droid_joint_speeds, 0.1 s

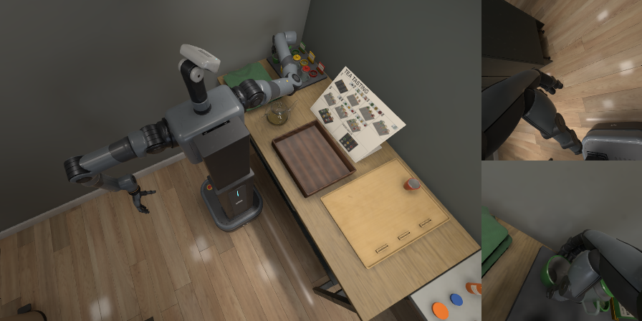R joints 3 64 9 72 67 -57 -11, 502 -686 908, -2 0 -100, 98 -19 -2, 59, tips 16 7 124, 27 82 125, 6 81 125, -13 42 57. L joints 15 94 -94 94 -94 34 -64, 97 472 683, -15 -50 -85, 44 -80 40, 96, tips 17 13 122, 29 -106 123, 6 -107 125, -18 -107 121. Torso joints 692. Base. Camera -501 115 2000, 38 -17 -91, -49 -87 -4

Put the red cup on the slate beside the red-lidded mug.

[-0.16, 0.16, 0.21, 0.28, 0.06, -0.21, 0.17, 0.25, 0.000, 0.000, 0.000, 0.000, 0.000, 0.000, 0.000, 0.000, 0.000, 0.000, -0.007, 0.015, 0.00, 0.00, 0.00, 0.00, 0.00, 0.00, 0.00, 0.00, 0.000, 0.000, 0.000, 0.000, 0.000, 0.000, 0.000, 0.000, 0.000, 0.000, 0.000, 0.000, 0.000, 0.000, 0.000, 0.00]
